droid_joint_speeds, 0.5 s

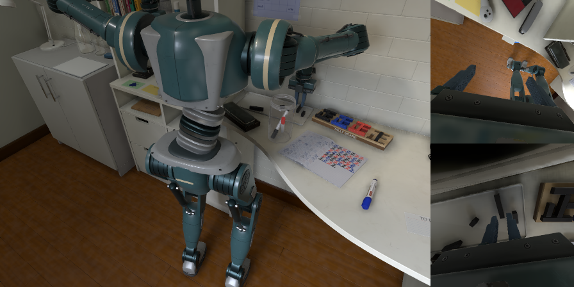R joints 86 38 -120 79 92 -57 51, 507 -258 53, 0 -1 -100, -17 -98 1, 19. L joints -1 112 14 128 -65 87 -140, 313 338 354, 0 0 -100, 0 -100 0, 110. Torso joints 417. Base. Camera -684 -364 756, 71 33 -63, 38 -92 -5

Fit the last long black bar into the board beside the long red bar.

[-0.03, -0.02, 0.01, -0.04, 0.01, 0.00, 0.01, 0.82, 0.00, 0.00, 0.00, 0.00, 0.00, 0.00, 0.00, 0.00, 0.000, 0.000, 0.000, 0.000]
